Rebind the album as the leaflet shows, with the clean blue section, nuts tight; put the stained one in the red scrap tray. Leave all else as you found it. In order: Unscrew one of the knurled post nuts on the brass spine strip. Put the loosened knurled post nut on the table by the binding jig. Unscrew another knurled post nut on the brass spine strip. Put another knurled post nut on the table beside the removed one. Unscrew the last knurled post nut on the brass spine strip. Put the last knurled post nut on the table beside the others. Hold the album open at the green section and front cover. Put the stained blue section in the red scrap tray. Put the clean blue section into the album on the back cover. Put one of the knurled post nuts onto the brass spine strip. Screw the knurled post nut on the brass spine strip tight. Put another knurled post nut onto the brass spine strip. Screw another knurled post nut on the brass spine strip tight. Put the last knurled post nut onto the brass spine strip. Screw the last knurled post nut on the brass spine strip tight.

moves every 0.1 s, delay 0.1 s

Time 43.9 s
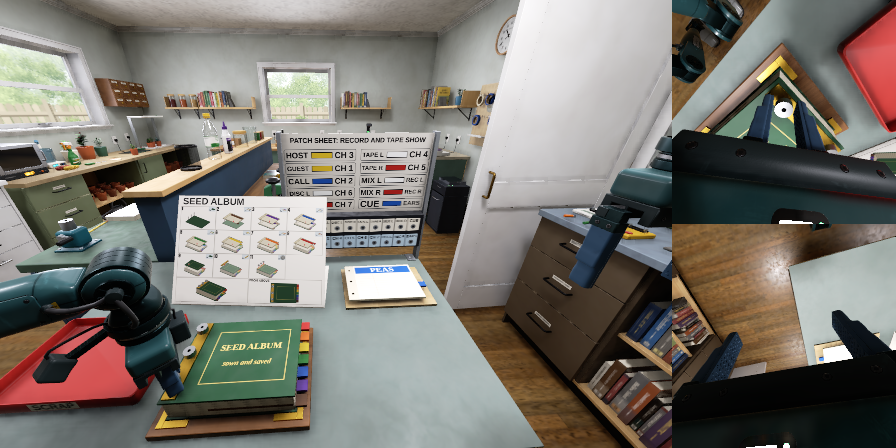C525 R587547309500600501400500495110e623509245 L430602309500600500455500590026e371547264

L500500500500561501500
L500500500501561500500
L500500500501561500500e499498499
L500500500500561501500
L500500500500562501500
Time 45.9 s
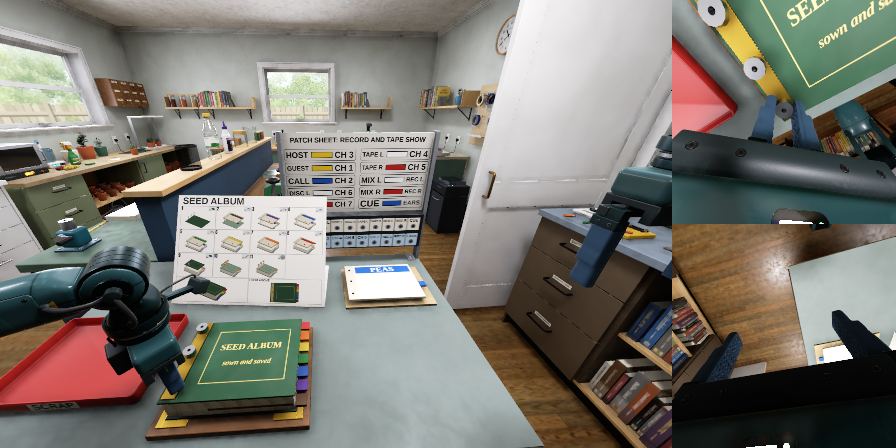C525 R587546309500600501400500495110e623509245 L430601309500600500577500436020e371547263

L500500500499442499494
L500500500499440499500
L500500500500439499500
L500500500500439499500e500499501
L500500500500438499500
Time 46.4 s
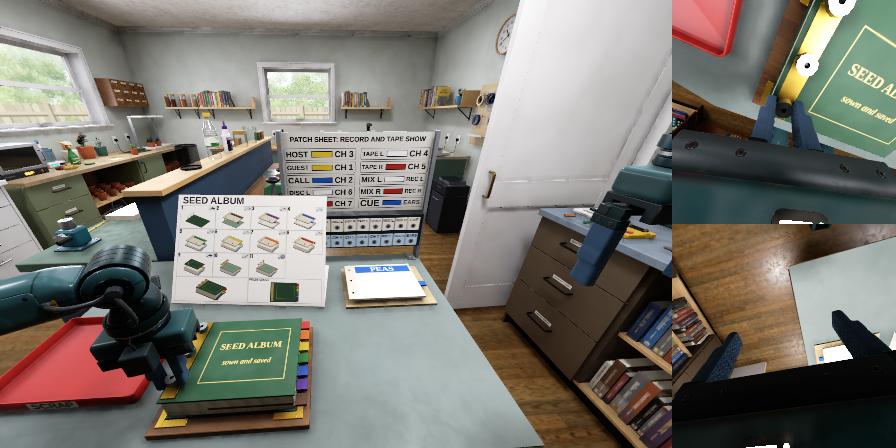C525 R587546309500600501400500495110e623508245 L430601309499600500593501538020e371547264

L500500500499440498500
L500500500500440498500
L500500500500438499500e499498500
L500500501500439499500
L500500501500439499500
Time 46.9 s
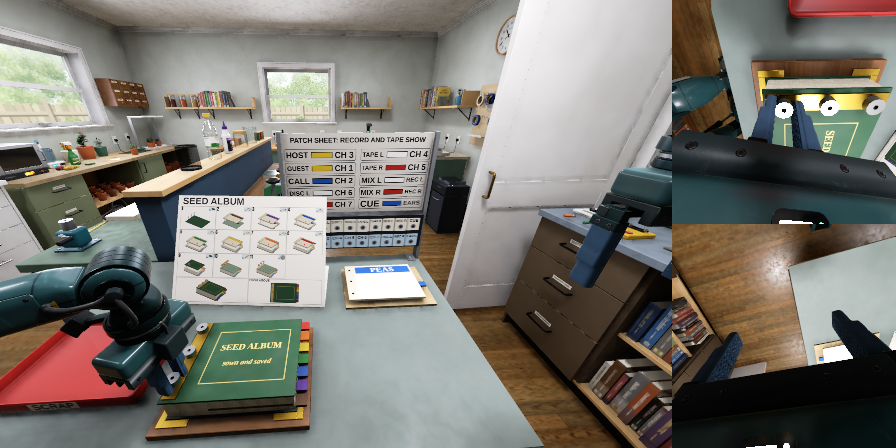C525 R587547309500600501400500495110e623509245 L430601309500600500507500600020e371547264

L500500501500438499500
Re499500500 L500500501499439499500e500498500
L500500501499439499500
L500500500500439499500
L500500500500439500500
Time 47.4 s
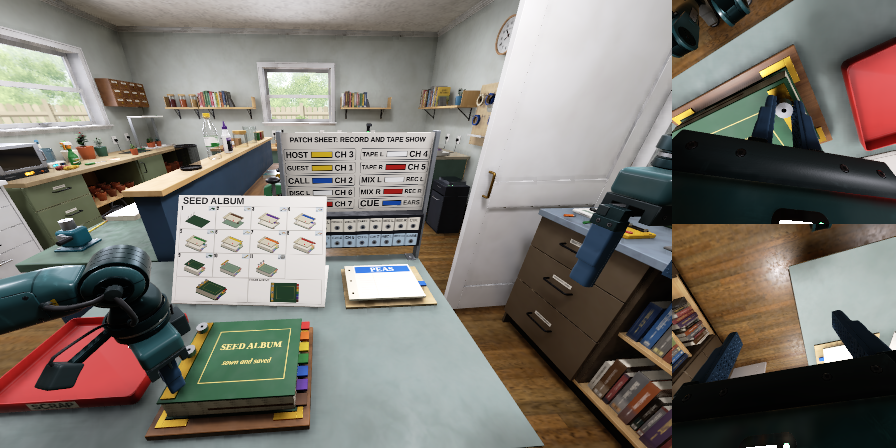C525 R587546309500600501400500495110e623508245 L430601309500600500413500549020e371546264

L500500500499439499500e500499501
L500500500499439499500
L500500500500439499500
L500500500500439500500
Re499500500 L500500500499439499500e500497501
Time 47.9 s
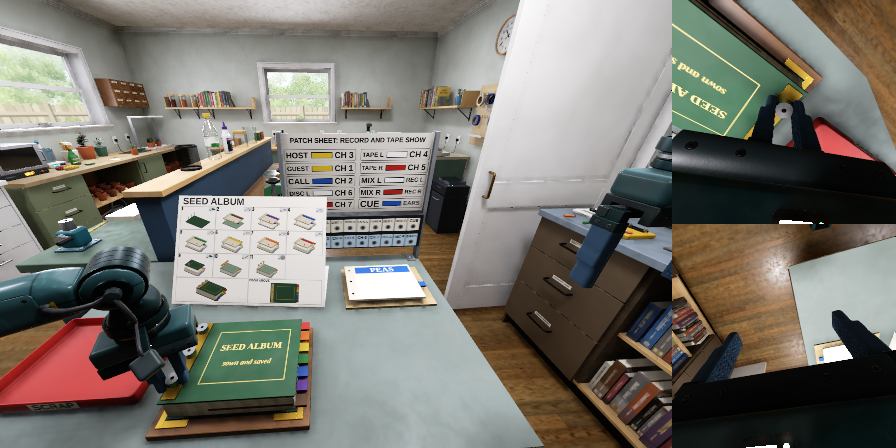C525 R587547309500600501400500495110e623509245 L430601309500600501424500435020e371547263

L500500500499439499500
L500500500499439499500
L500500500499439499500
L500500500499443499500
L500498500500464500500
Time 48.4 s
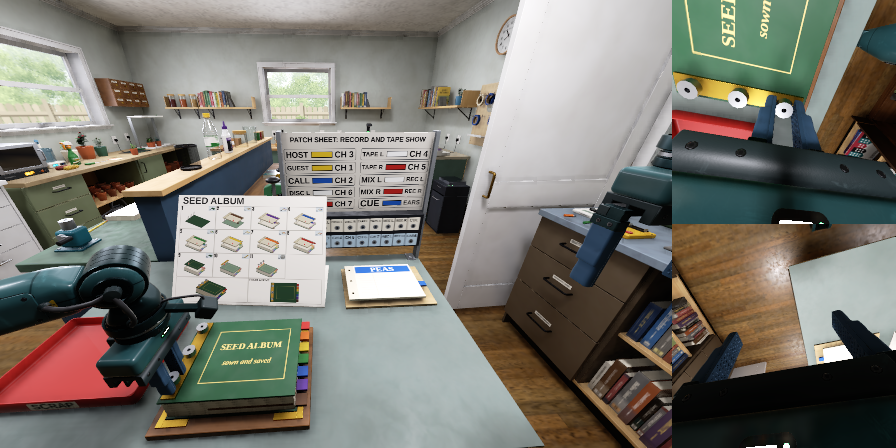C525 R587546309500600501400500495110e623508245 L430601309500600500514500401020e371547263

L500497500500486500500
hold
L500499500
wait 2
L500492501500524500500e501494500
L500485503500547501500e501491502
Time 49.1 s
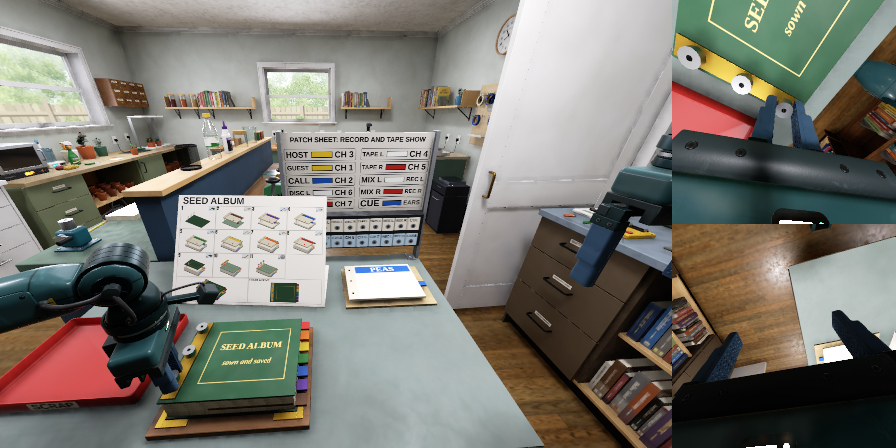C525 R587546309500600501400500495110e623508245 L430600309500600500536500407020e371547263

L500485510501557501500
L499491518501557501500
L499496527500557501500
L499499534501558501500
L499500539501558501500
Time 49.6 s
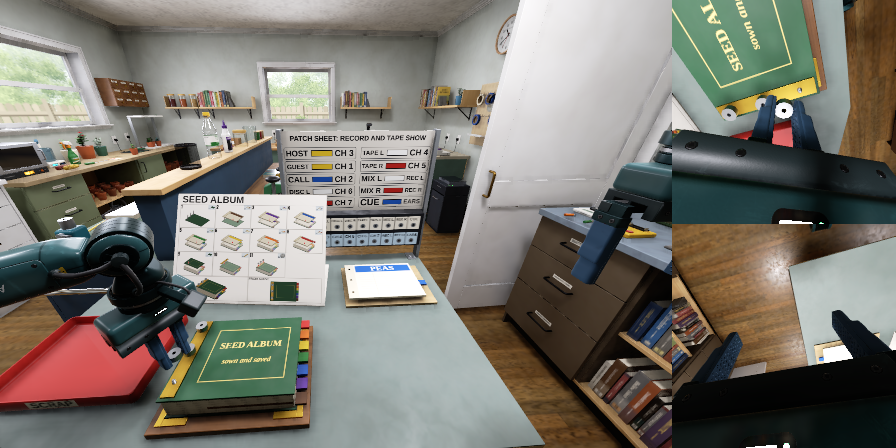C525 R587545309500600501400500495110e623508245 L430594316500600500444500417020e374543268

L498500541501558501500e515499523
Re502501502 L498500541501557500500e516497522
L499501541501558500500
L499501541502558501500
L498501540502558501500
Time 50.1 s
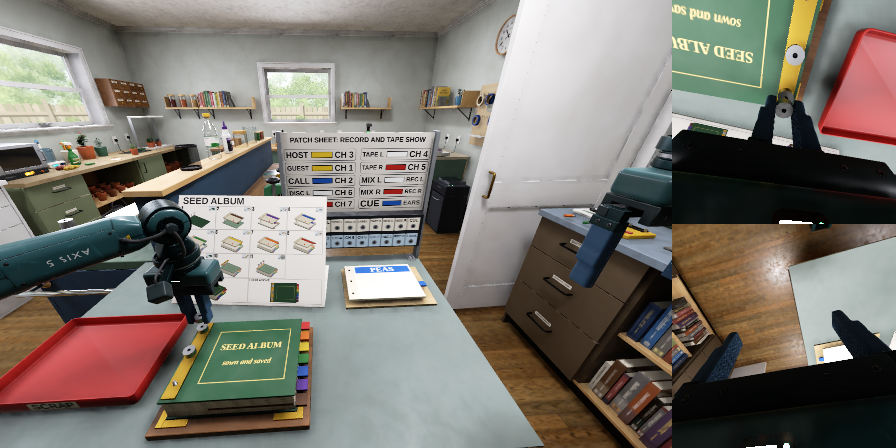C525 R587546309500600501400500495110e623509245 L429595337500600499400500508020e382544280

L498506535501558501500
L499513529501557501500
L499522520501558500500
L499530511501558500500
L500534504501558501500
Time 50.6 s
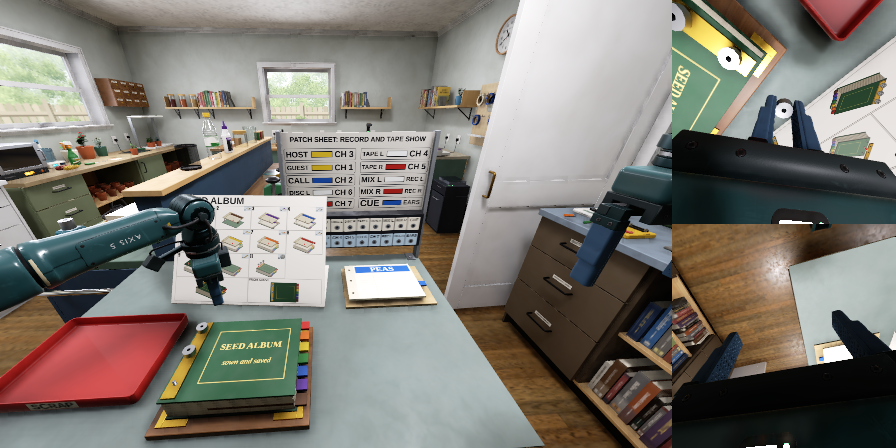C525 R587546309500600501400500495110e623509245 L428600354500600499459501591020e391547290

L500534501501556501500
L500528500501548500500e499508498
L500521500501538500500
L500515500500522500500
L500513500500509500514
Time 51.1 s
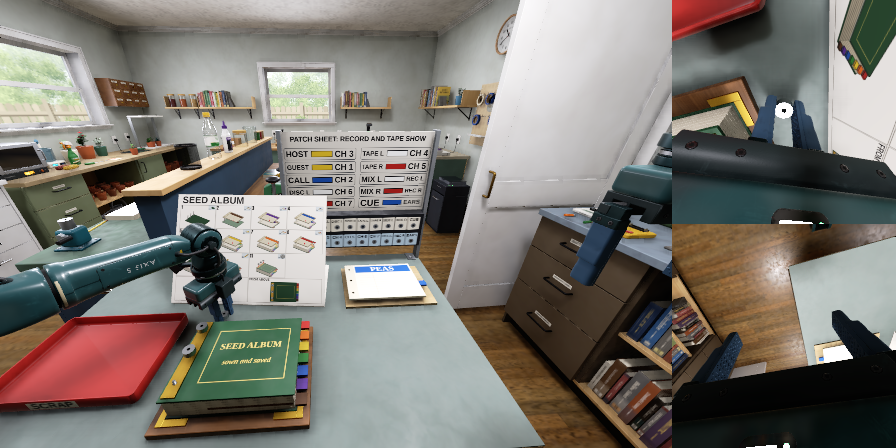C525 R587546309500600501400500495110e623509245 L428615355500600500547500588020e392552290

L500507500
hold
hold
hold
hold
L500489500500513500500
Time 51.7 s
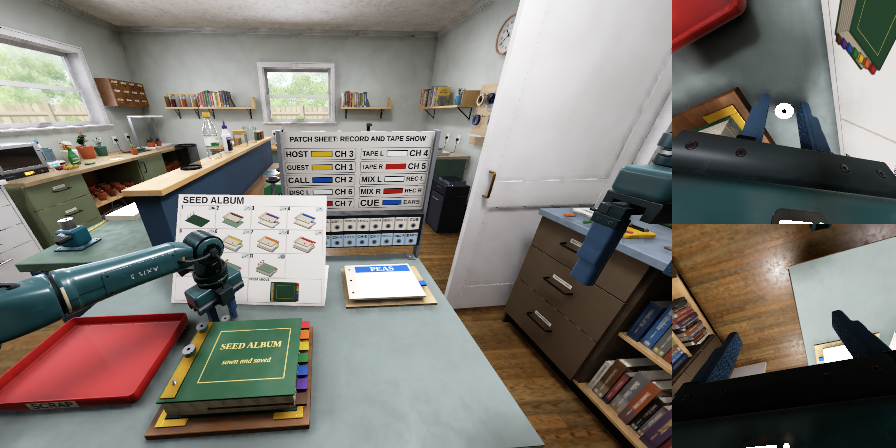C525 R587546309500600501400500495110e623509245 L428618355500600500554500584034e392554290

L500477500500526500500
L500464500500531501500
L500458499500531501500
L500457497501532500500
L500462492500532500500
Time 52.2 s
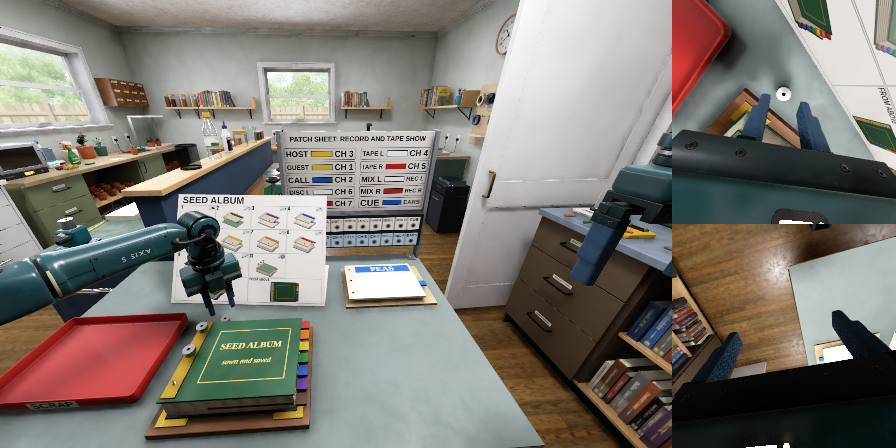C525 R587546309500600501400500495110e623509245 L428602355500600500587500550034e391546290

L501474481500531500500
L501485470500531501500
L500494460500531501500
L501498455500531500500
L502500454500531500500
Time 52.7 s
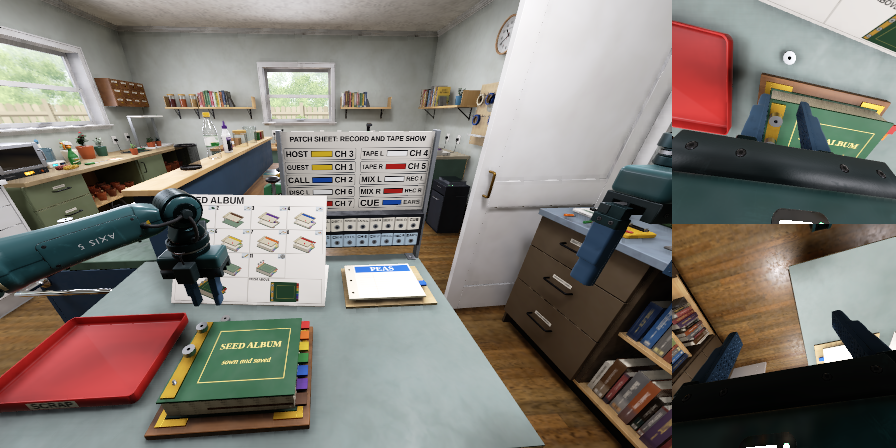C525 R587546309500600501400500495110e623509245 L429593340500600501600500494034e382544280

L502500456500532500500e482499476
L501501465499532501500e487499482
L501501476499529501500e492500488
L500501488499518500500e496501494
L500500496e499500498
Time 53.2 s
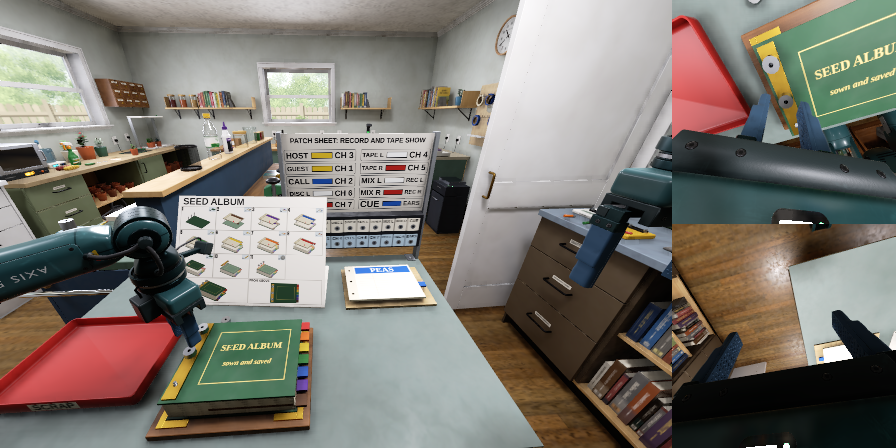C525 R587547309500600501400500495110e623509245 L430593322499600500582501443034e375545271

hold
hold
L500510500500501500500
L500519500
L500522500500501500500
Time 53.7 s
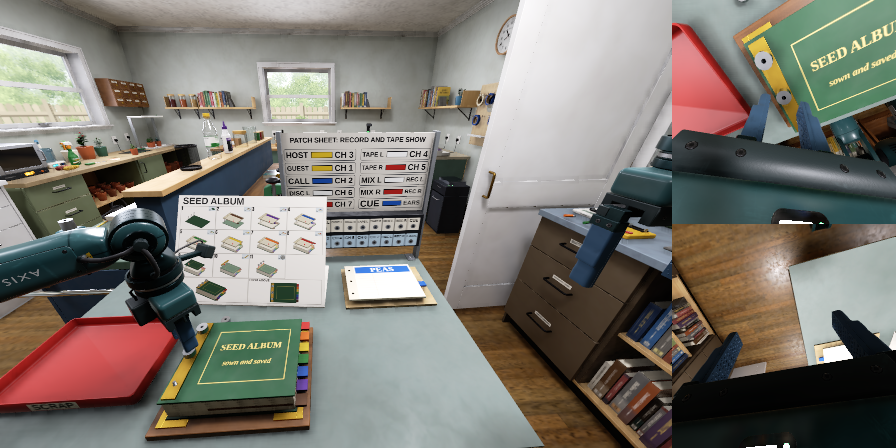C525 R587546309500600501400500495110e623509245 L429596322500600500580500440034e375546271

L500518501500501500500
L500511500500501500500
hold
L500500500
hold
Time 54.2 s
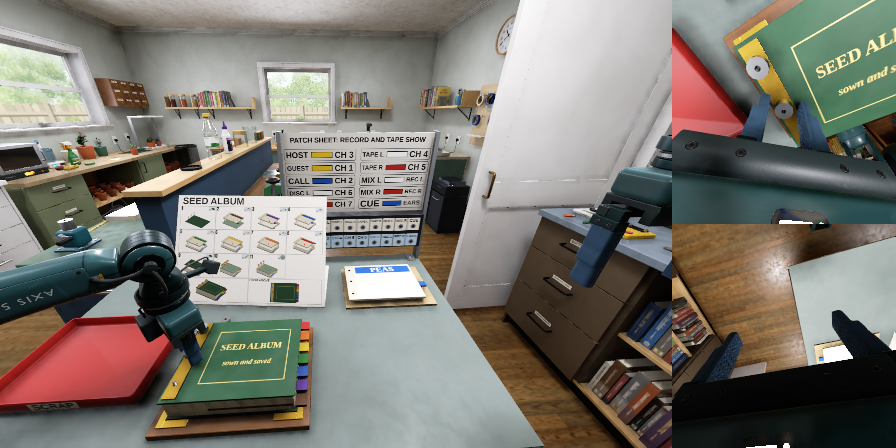C525 R587546309500600501400500495110e623509245 L430602322500600500579500439034e375548271

L500500500500500500476
L500500500
L500500500500495500500
L500500500500474500500
L500500500500452499500
L500500500499442499500e499498500
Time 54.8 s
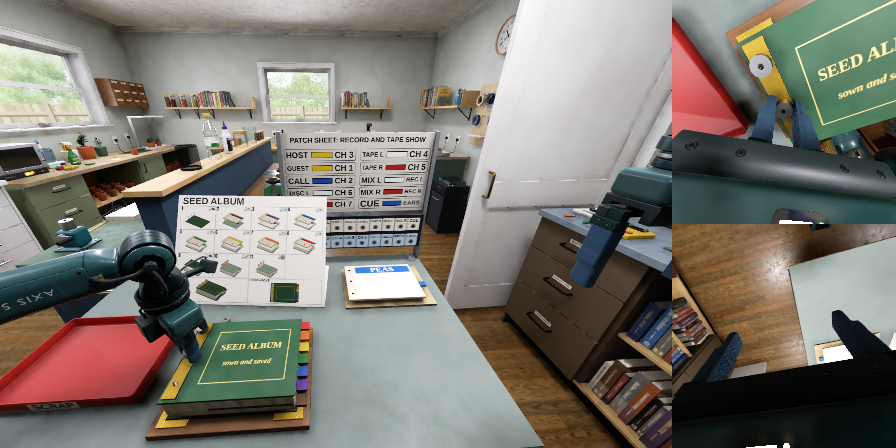C525 R587546309500600501400500495110e623509245 L430602322500600500588500452020e375548271

L500500500499439499500
L500500500499439499500
L501500500499439499500
L501500500500439499500e500498501
L501500500500439499500
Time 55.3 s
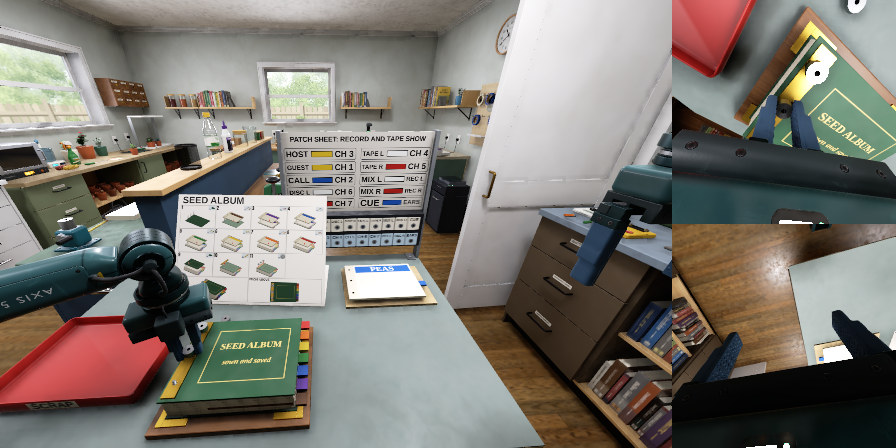C525 R587546309500600501400500495110e623509245 L429602322499600500576501565019e375547271

L501500500500439498500
L501500501500439498500
L501500501500439499500
L501500501500439499500e499497500
L501500501500439499500
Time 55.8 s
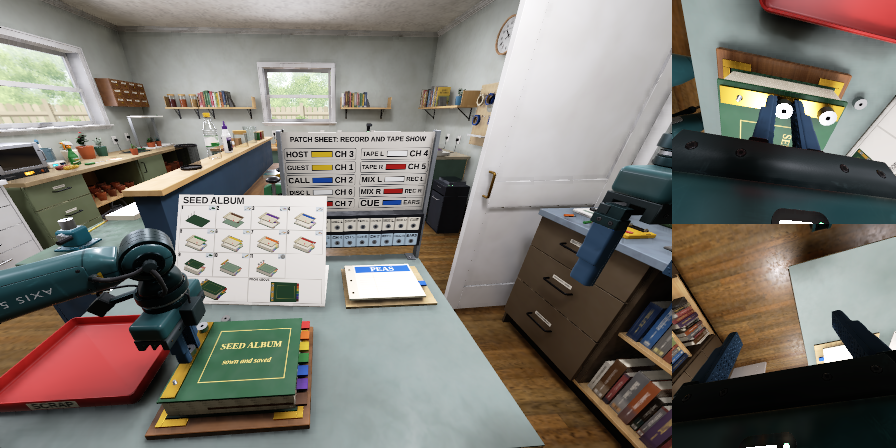C525 R587546309500600501400500495110e623509245 L429602322499600500486500599019e375548271

L501500501500439499500
L501500502500438499500
L501500502500439498500
L501500502500439498500e500498501
L501500502500439499500
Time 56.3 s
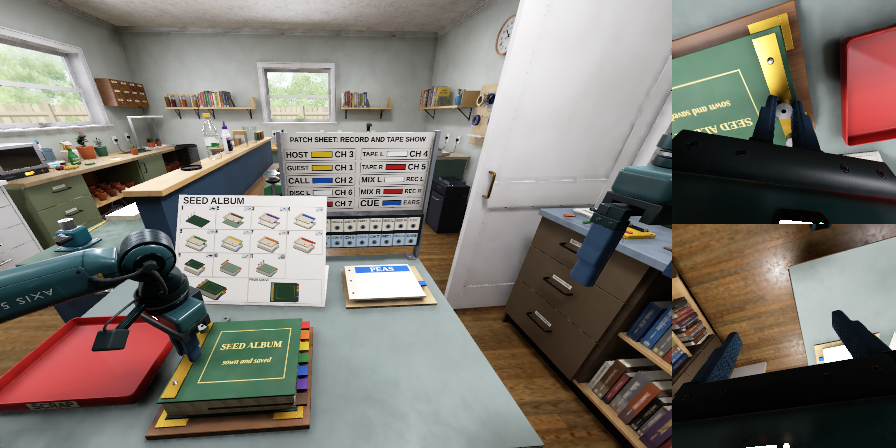C525 R587546309500600501400500495110e623509245 L429602322500600500402500519019e375547271

L501500502500439499500
L500500502500439499500
L500500502500439499500
L500500502500439498500e500499500
L500500502500439498500
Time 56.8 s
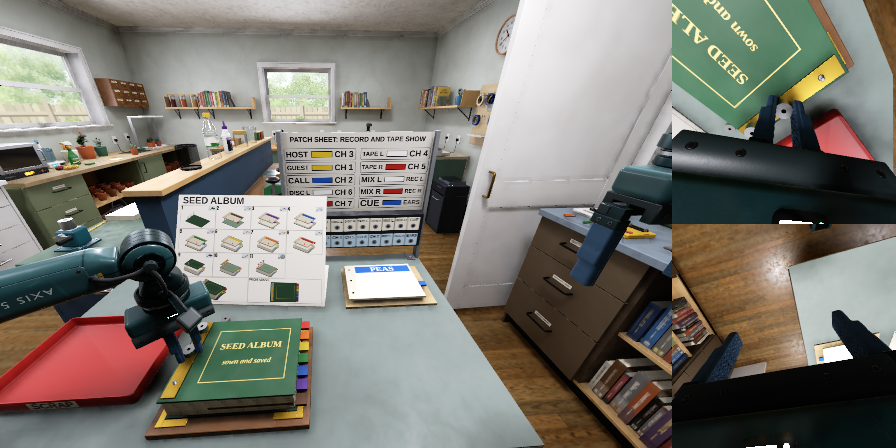C525 R587546309500600501400500495110e623509245 L430602322499600500431499427019e375548271

L500500502500439499500
L500500501500439499500
L500500501500443499500e500498501
L500500501500464499500
L500500501500489499510
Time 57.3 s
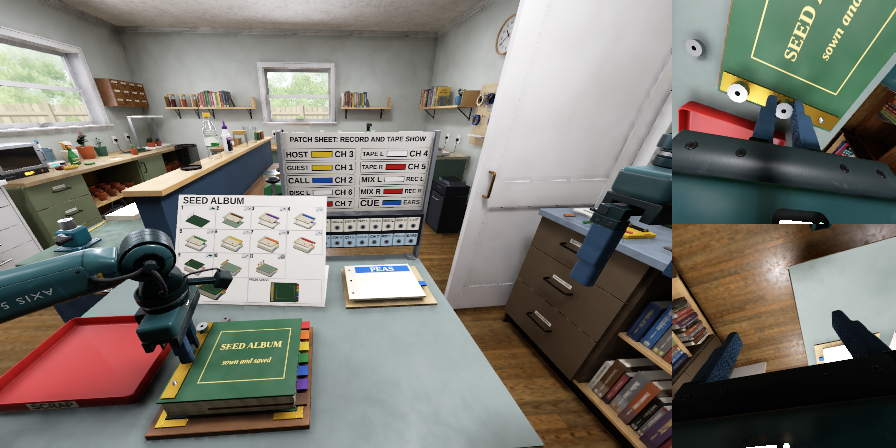C525 R587546309500600501400500495110e623509245 L430601322500600500533500406019e375547271

L500500501500522500507
L500500501500547500500
L500500500501559501500
L500500499501562501500
L500500499501562501500e500499500
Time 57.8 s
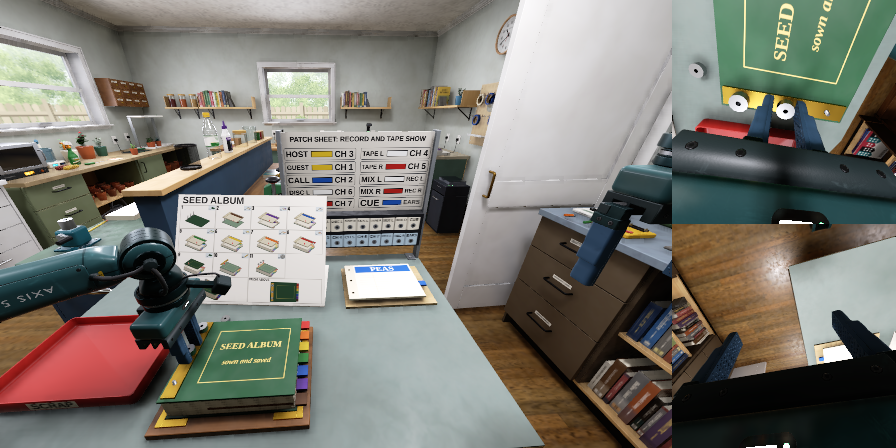C525 R587546309500600501400500495110e623509245 L430601322500600500490500401026e375547271

L500500500500561501500
L499500500500560501500
L500500500501561500500e500499500
L500500500501561500500
L500500500501561501500
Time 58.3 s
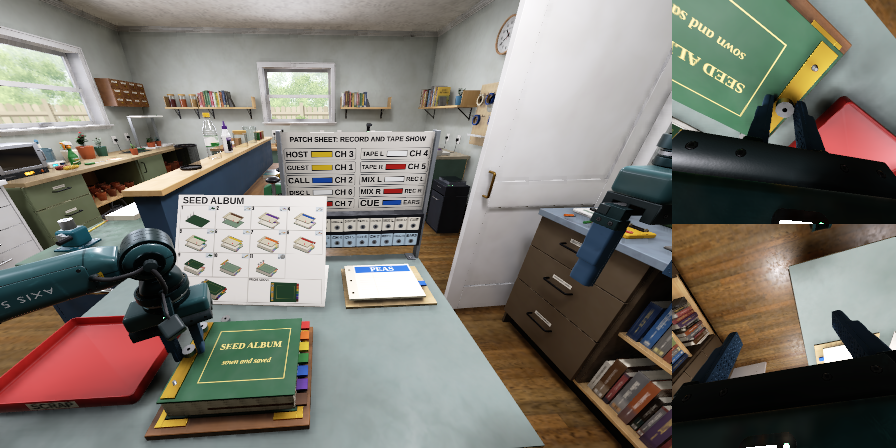C525 R587546309500600501400500495110e623509245 L430601322500600500406500467026e375547271

L500500500501561501500
L500500500501562501500e500498501
L500500500500561501500
L500500500500560501500
L500500500501561500500
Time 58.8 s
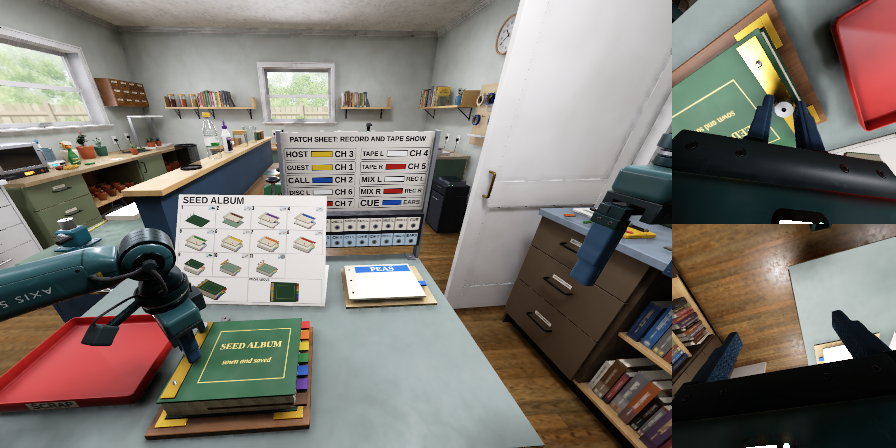C525 R587546309500600501400500495110e623509245 L430601322500600500429500570026e375547271

L500500500501562500500
L500500500501561501500e499497500
L500500500500561501500
L500500500500561501500
L500500500501561501500
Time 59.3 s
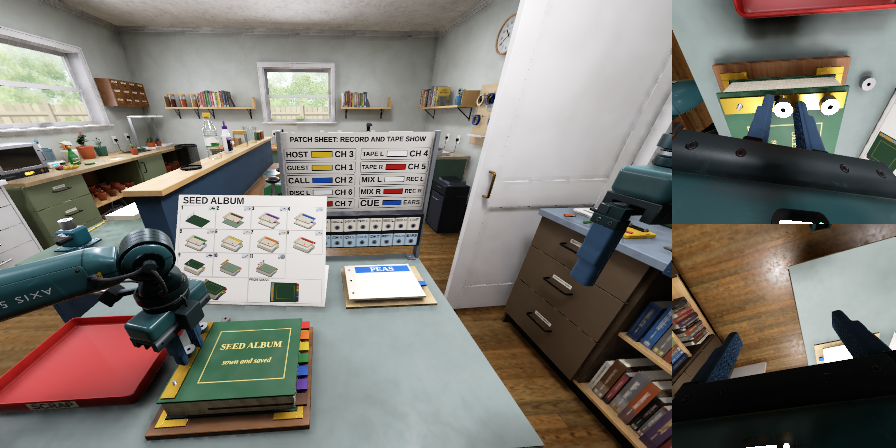C525 R587546309500600501400500495110e623509245 L430601322500600500533500594026e375547271

L500500500501561501500
L500500500500561501500
L500500500500561501500e500498501
L500500500501561500500
L500500500501561500500
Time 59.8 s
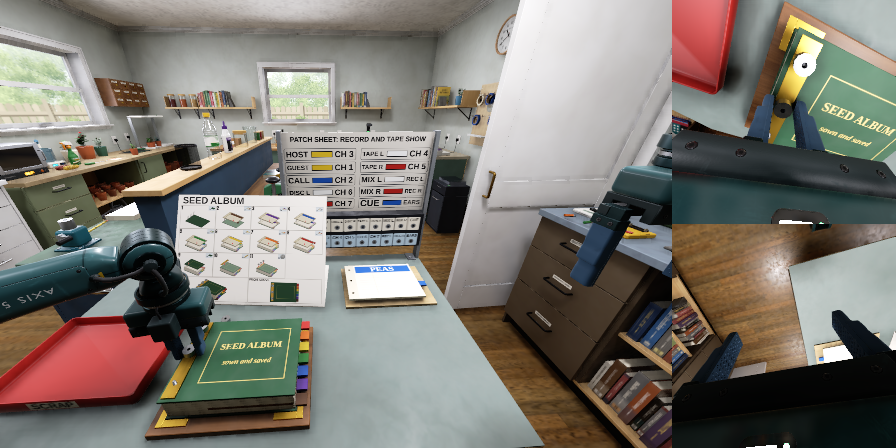C525 R587546309500600501400500495110e623509245 L430601322500600500599500512026e375547271

L500500500500557501500
L500500500500537501500
hold
L500500500500502500500
hold
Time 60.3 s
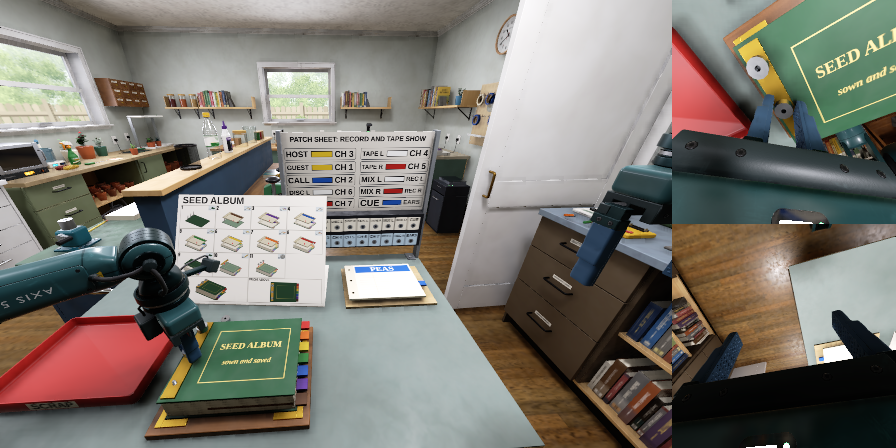C525 R587546309500600501400500495110e623509245 L430601322500600500579500439026e375548271

hold
L500500500500499500489
L500500500500495500500
L500500500500475500500e499497500
L500500500500452499500
L500500500500441499500
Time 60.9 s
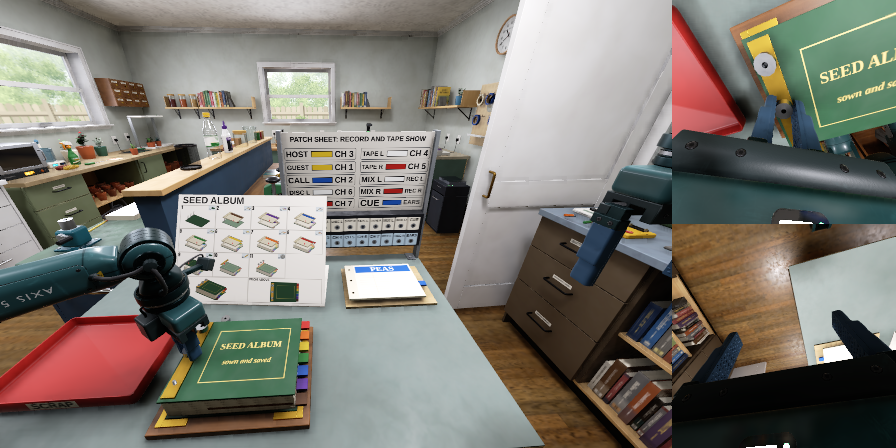C525 R587546309500600501400500495110e623509245 L430601322500600500596500471020e375547271

L500500500499440499500
L500500500499439499500e500498501
L501500500499439499500
L501500500499439499500
L501500500500438499500
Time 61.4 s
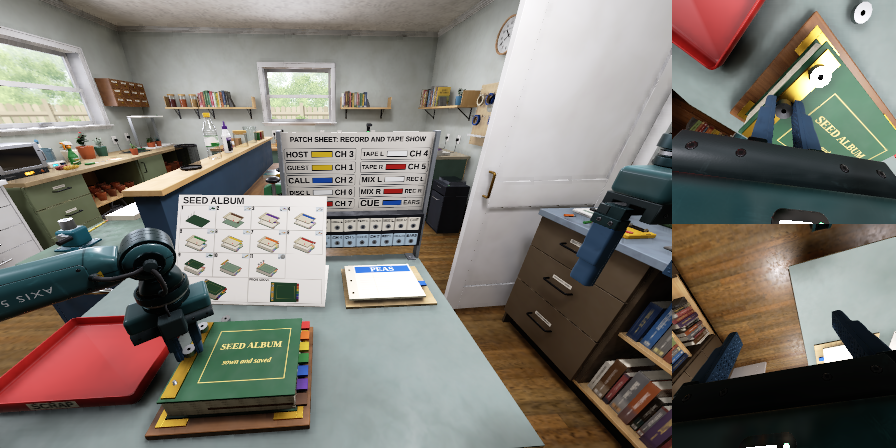C525 R587546309500600501400500495110e623509245 L429601322499600500576501565020e375547271

L501500500500439499500
L501500500500439498500e499498499
L502500501500440498500
L502500501500440499500
L501500501500438499500
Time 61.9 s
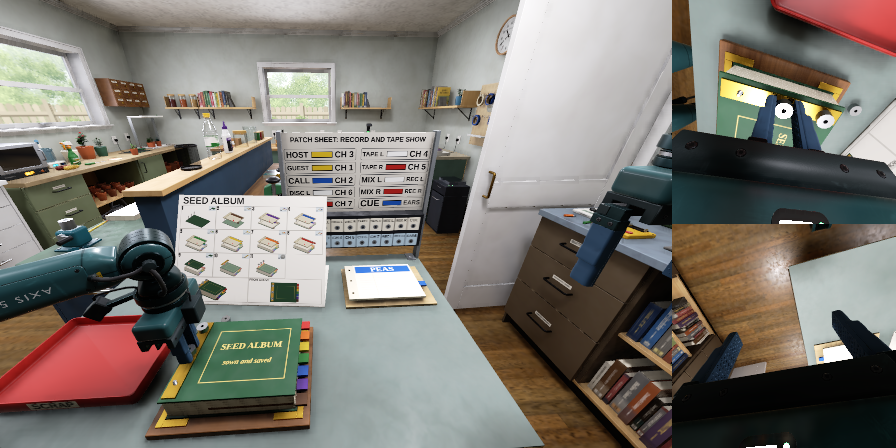C525 R587546309500600501400500495110e623509245 L430601322500600500465500594019e375547271

L500500501500438499500
L500500501499439499500e500498501
L500500501499440499500
L500500501499439499500
L500500501500439499500
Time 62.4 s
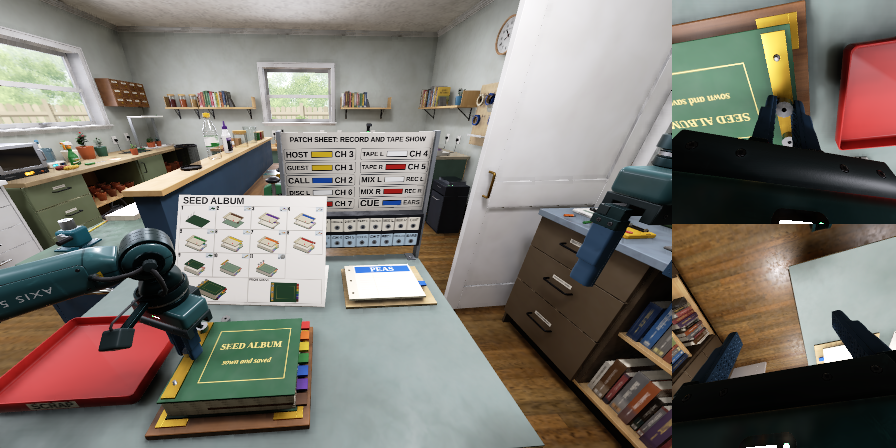C525 R587546309500600501400500495110e623509245 L429601322500600500402500520019e375547271

L500500500500439499500
L500500500499438499500e500498501
L501500500499439499500
L501500501499440499500
L501500501500440499500
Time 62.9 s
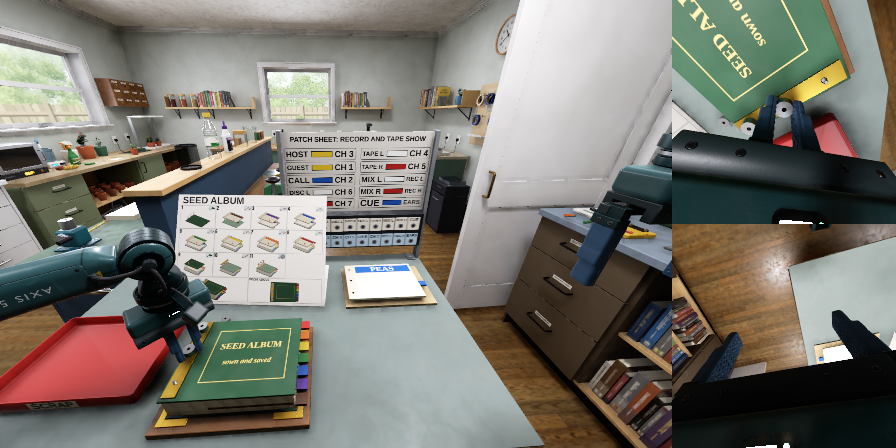C525 R587546309500600501400500495110e623509245 L429601322500600500448499414019e375547271

L501500501500439499500e499498500
L501500501500439499500
L501500501500442499500
L501500501500463499500
L501500501500489499510
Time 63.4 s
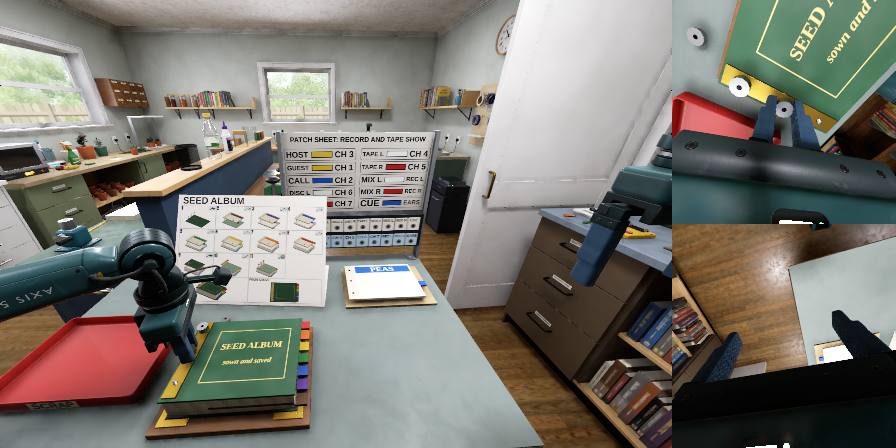C525 R587546309500600501400500495110e623509245 L429601322499600500540500408019e375547271

L501500501500522499507
L501500501501548500500
L500500500501560501500e499498500
L499500500501561501500
L500500500500561501500
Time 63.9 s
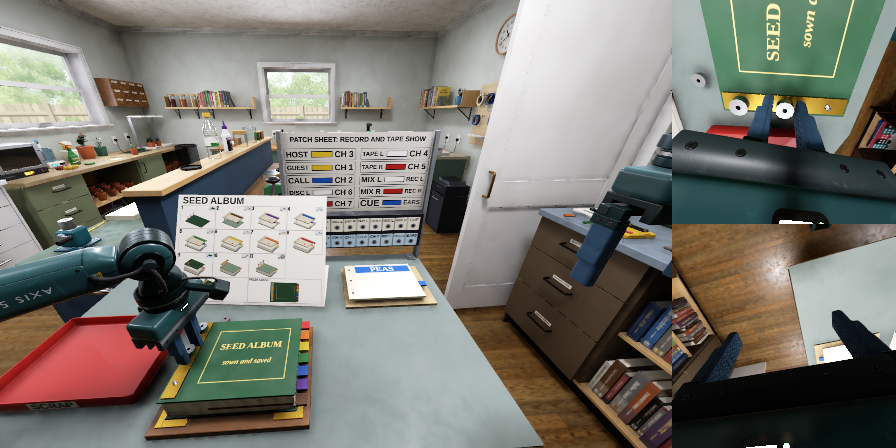C525 R587546309500600501400500495110e623509245 L430601322500600500467500406026e375547271

L500500500500560501500
L500500500501561500500
L500500500501561500500e499498499
L500500500501561501500
L500500500501561501500
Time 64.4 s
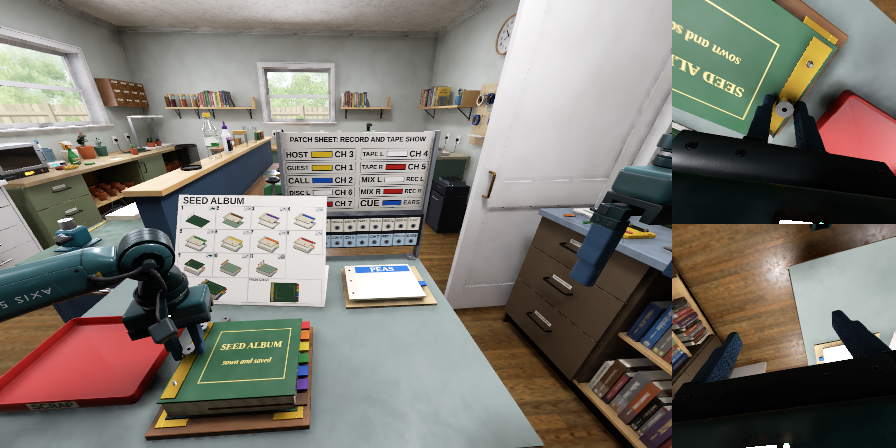C525 R587546309500600501400500495110e623509245 L430601322500600500403500477026e375547271

L500501500500562501500
L500500500500562501500
L500500500501561501500e500498501
L500500500501561500500
L500500500501561500500
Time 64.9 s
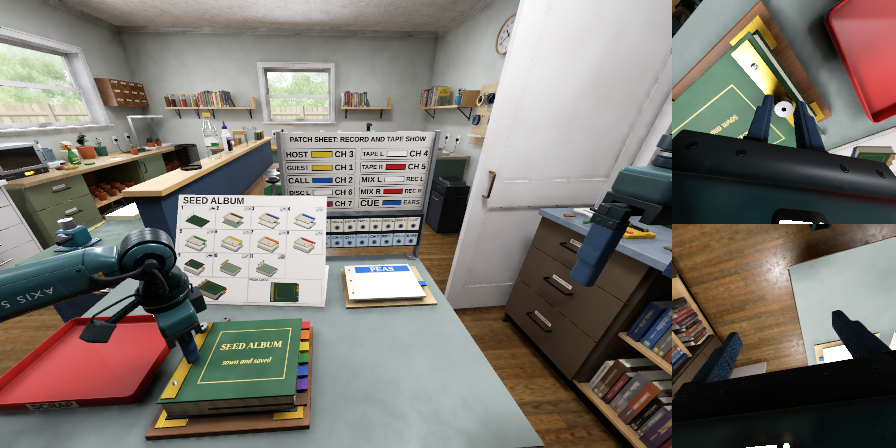C525 R587546309500600501400500495110e623509245 L430601322500600500438500578026e375547271

L500500500501561501500
L500500500501561501500
L500500500500561501500e500498501
L500500500500562501500
L500500500500561501500
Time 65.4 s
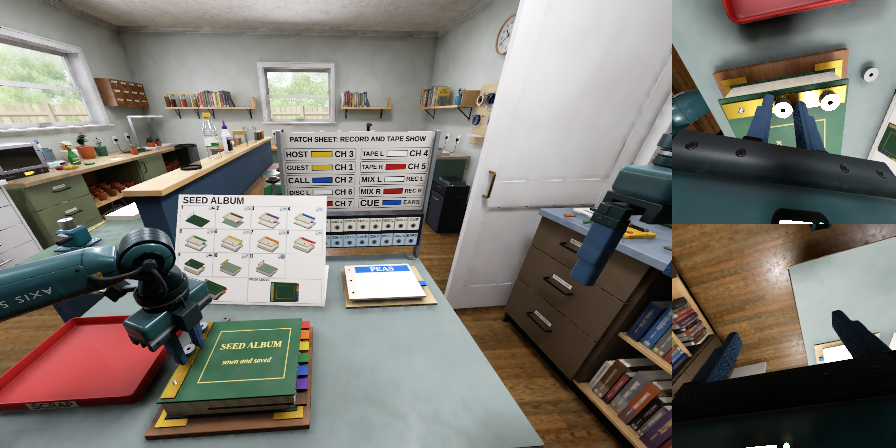C525 R587546309500600501400500495110e623509245 L430601322500600500543500590026e375547271

L500500500501561501500
L500500500501561500500e500499500
L500500500500561500500
L500500500500561501500
L500500500501561501500
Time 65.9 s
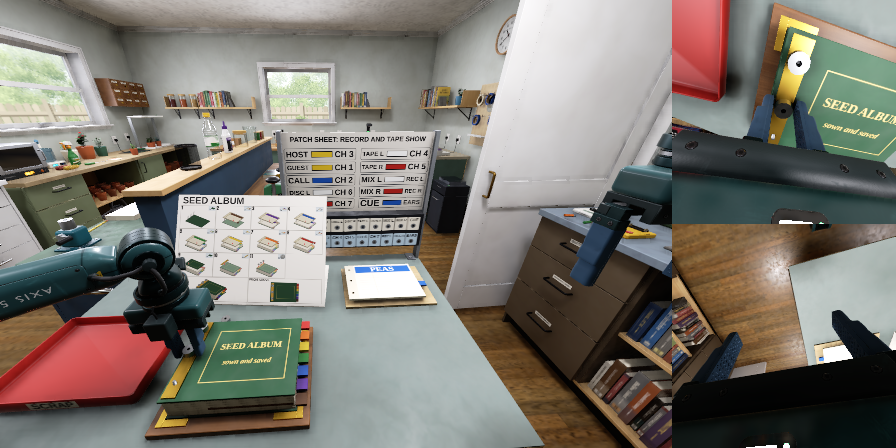C525 R587546309500600501400500495110e623509245 L430601322500600500599500489026e375547271

L500500500501557501500e499498500
L500500500501536500500
L500500500500514500500
hold
hold
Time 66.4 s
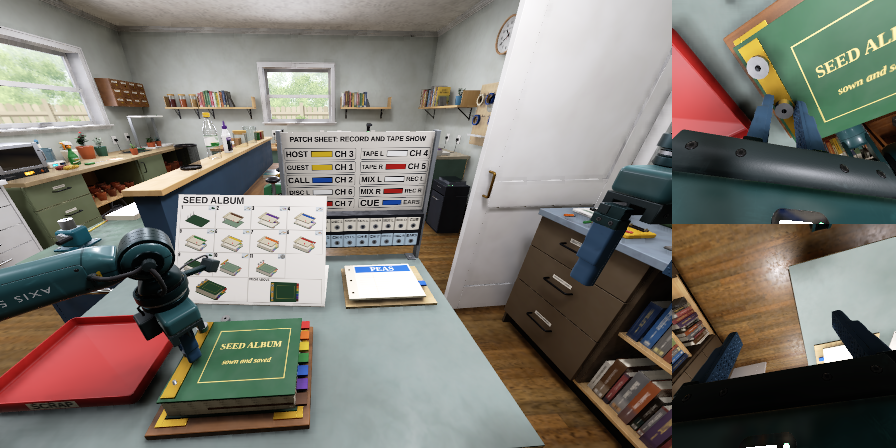C525 R587546309500600501400500495110e623509245 L430601322500600500579500439026e375547271

L500500500500499500489
L500500500500495500500
L500500500500474500500
L500500500500452500500
L500500500499441499494
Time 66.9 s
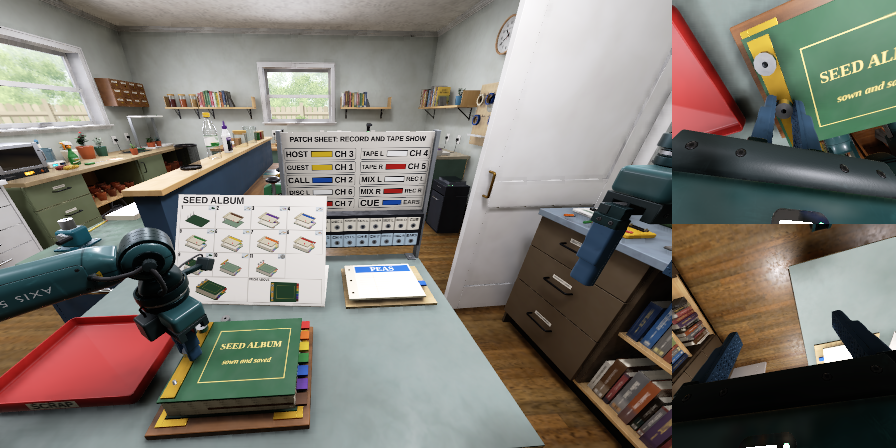C525 R587546309500600501400500495110e623509245 L430601322500600500595500470020e375547271

L500500500499439499500e500498501
L500500500499439499500
L500500500499439499500
L501500500500439499500
L501500500500438499500
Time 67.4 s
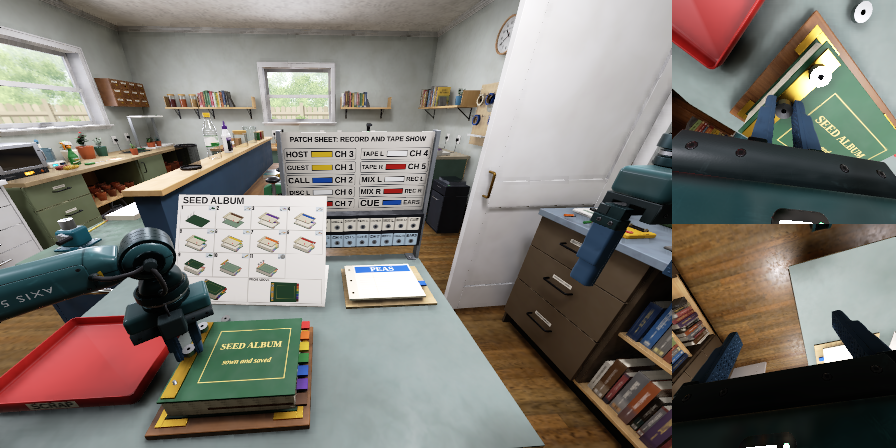C525 R587546309500600501400500495110e623509245 L429601322499600500568501573020e375547271

L501500500500439499500e499498500
L501500501500439498500
L501500501500439498500
L501500501500439499500
L501500501500439499500e500498501
